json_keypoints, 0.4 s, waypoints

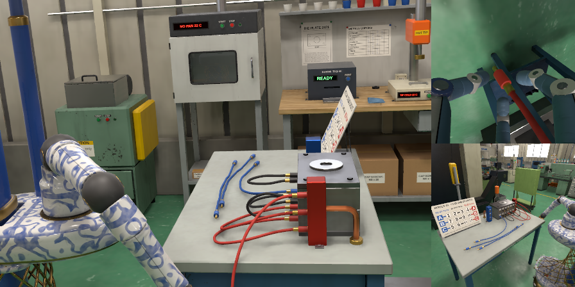R 498 -211 593, 39 28 -88, 67 56 48, 40, tips 0 -29 146, 24 14 146, -23 13 146. Base. Camera 560 -1516 1525, -4 97 -26, 100 3 -6
{"arm": {"points": [450.9, -244.4, 698.2, 477.5, -227.5, 578.6, 517.7, -194.0, 607.1], "thumb": [0.0, -28.7, 145.9], "index": [24.4, 13.9, 145.6], "middle": [-23.1, 13.3, 145.7]}, "base": [0.0, 0.0, 0.000]}

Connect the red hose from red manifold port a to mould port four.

{"arm": {"points": [452.9, -241.1, 696.9, 481.3, -224.0, 578.1, 519.2, -192.0, 605.3], "thumb": [0.0, -26.0, 145.4], "index": [21.6, 12.1, 144.9], "middle": [-20.0, 11.9, 145.0]}}
